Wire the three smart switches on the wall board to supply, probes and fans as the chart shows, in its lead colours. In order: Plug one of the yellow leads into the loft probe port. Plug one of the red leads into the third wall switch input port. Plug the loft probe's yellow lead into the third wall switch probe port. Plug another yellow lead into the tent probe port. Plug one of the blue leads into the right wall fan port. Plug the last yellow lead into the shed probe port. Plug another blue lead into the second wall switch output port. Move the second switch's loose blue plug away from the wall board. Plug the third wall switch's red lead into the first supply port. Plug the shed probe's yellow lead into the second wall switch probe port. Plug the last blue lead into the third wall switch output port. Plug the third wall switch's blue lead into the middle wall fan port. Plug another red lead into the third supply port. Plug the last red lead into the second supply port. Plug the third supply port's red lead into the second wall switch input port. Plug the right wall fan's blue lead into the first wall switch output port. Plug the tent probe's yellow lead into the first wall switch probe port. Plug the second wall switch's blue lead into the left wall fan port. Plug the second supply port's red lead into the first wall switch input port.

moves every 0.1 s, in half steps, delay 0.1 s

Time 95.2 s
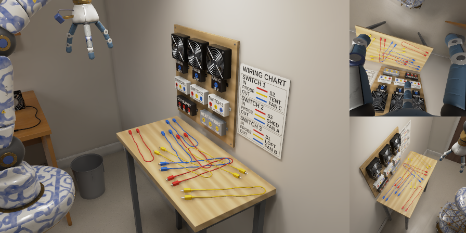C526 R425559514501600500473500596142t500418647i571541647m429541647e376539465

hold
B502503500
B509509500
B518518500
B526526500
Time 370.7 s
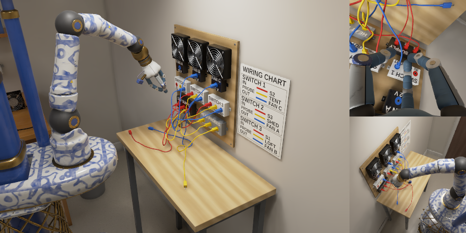C526 R477629595543589514466501594018t500466646i507504647m492504647e405540527

R454508440498538500500
R464512436498538500500
R471518435498538500500
R477520433498538500500
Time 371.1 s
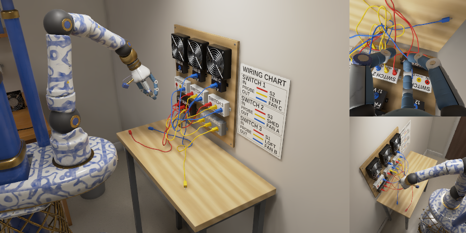C526 R468632581546589502494501600018t500466646i507504647m492504647e399539520

R484522434498536502500
R489524433498538502500
R498524435498538500500
R503522438498536500500
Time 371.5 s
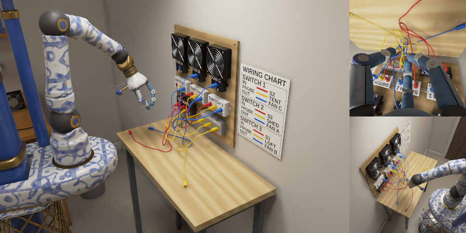C526 R466637566543589489523501597018t500466646i507504647m492504647e398538517

R509522437498536500500
R512524434498538500500
R515526429500538500500
R519526426500536500500
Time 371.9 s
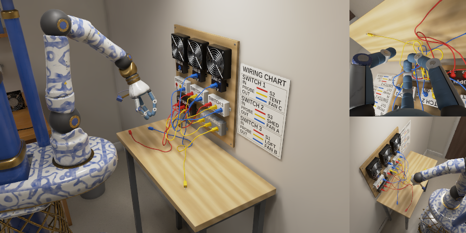C526 R469642550538589477549502587018t500466646i507504647m492504647e400538518

R523526425498536500500
R527528425498538500500
R528530422498538500500
R530532424500536498500
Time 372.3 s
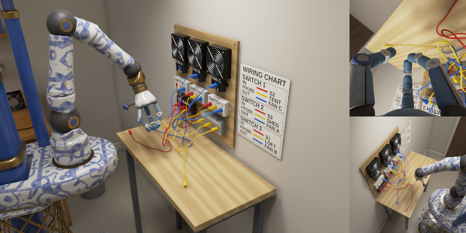C526 R474649533529589466571503570018t500466646i507504647m492504647e405539521

R535534425500536498500
R537536426498536500500
R540540430498536500500
R545542433500536498500
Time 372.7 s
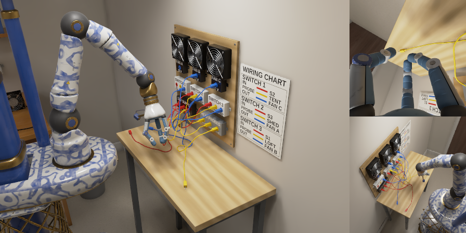C526 R482657517519589459588503547018t500466646i507504647m492504647e416543527

R551546434500536500500
R556550437500536500500
R557552443500534498500
R554548449500530498500e579554516
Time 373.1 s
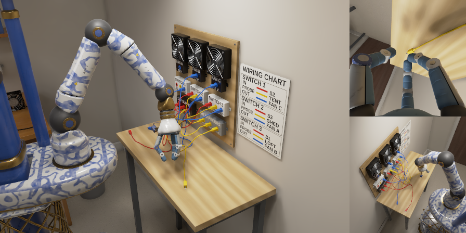C526 R494668503507589455598503521018t500466646i507504647m492504647e435553532

R550542458500524500500
R544538468500520500500
R535530474500516498500
R525522482500510498500
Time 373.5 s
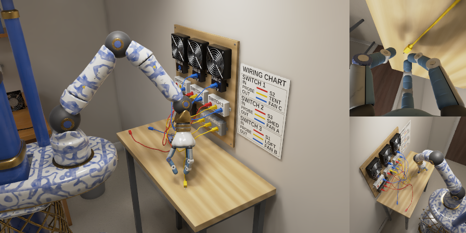C526 R504677495499589455600504504018t500466646i507504647m492504647e449563533

R512510491500506498500
hold
hold
R500500500
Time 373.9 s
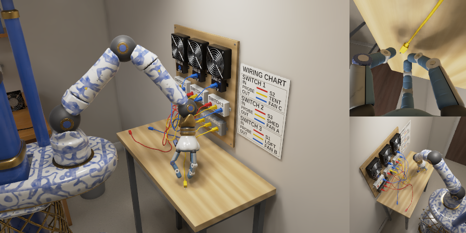C526 R505678494498589455600503502018t500466646i507504647m492504647e450565532

R502502500500498500500
R501512496
R498522492500496500500
R499528494
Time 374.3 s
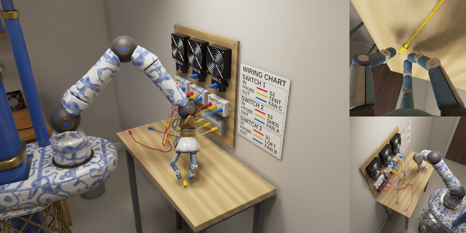C526 R506681493499589455600503503018t500466646i507504647m492504647e452566532

R500528498500496500500
R500520500
R498510500
R498506500
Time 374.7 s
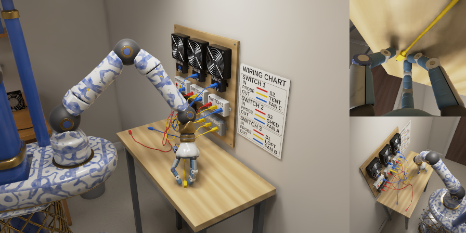C526 R506685493500589454600503505017t500466646i505504646m492504647e454568533

Ri503500501
Ri505500502
Ri508501504
Ri510501505
Ri512501506
Rt500502500i500499501m504498499
Rt500504500i498498501m505498499
R500506498t500504500
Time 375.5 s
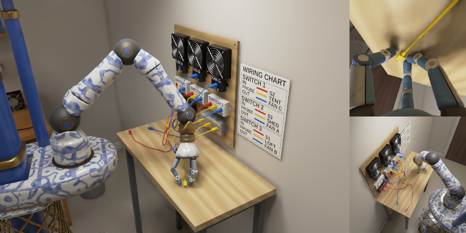C526 R506685493500589455600503505016t500467646i505503646m491504648e454568533

Rt500504501
Rt500504500
Rt500505500
Rt500506500
